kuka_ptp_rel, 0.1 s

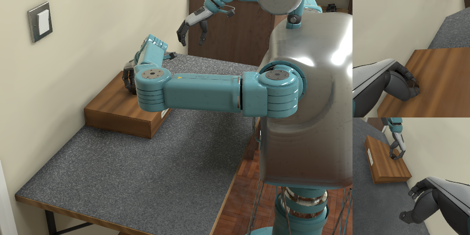R joints 105 82 -87 116 90 -53 -1, 515 -332 160, 10 0 -100, 82 57 8, 50, tips 15 14 124, 22 79 125, 4 79 126. L joints 97 13 -89 84 53 -64 55, 613 -36 88, 4 -2 -100, -91 41 -5, 13, tips 17 -31 124, 21 -59 125, 5 -60 125. Torso joints 201. Base. Camera -25 1221 845, 31 -79 -53, -93 -37 1

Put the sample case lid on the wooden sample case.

R: PTP_REL {A1 -0.04, A2 -0.02, A3 -0.04, A4 -0.05, A5 0.00, A6 0.05, A7 -0.04}
R: GRIP(49.7)
L: PTP_REL {A1 -0.09, A2 -0.04, A3 -0.02, A4 -0.10, A5 -0.06, A6 0.06, A7 -0.03}
L: GRIP(6.5)
L: SET_thumb({thumb_x -2.9, thumb_y 19.8, thumb_z 6.7})
L: SET_index({index_x 0.4, index_y -13.3, index_z 5.4})
L: SET_middle({middle_x 0.3, middle_y -7.4, middle_z 3.3})
